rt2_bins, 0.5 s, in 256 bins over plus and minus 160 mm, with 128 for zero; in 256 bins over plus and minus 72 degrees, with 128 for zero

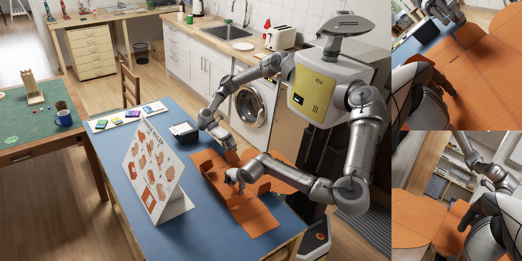R 408 -152 50, -19 48 -86, 0 87 49, 26, tips 15 21 121, 17 80 124, 7 47 80, -11 44 72. L 519 44 17, 1 0 -100, -2 100 0, 55, tips 11 -2 134, 16 -99 135, 7 -47 80, -11 -44 72. Base. Camera 1076 748 992, -37 -72 -59, -89 46 -1

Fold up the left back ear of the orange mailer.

0 128 128 128 128 128 128 237 128 127 129 128 128 128 128 128 128 128 128 128 128 128 128 128 128 128 157 128 127 128 128 129 128 128 128 128 128 128 128 128 128 128
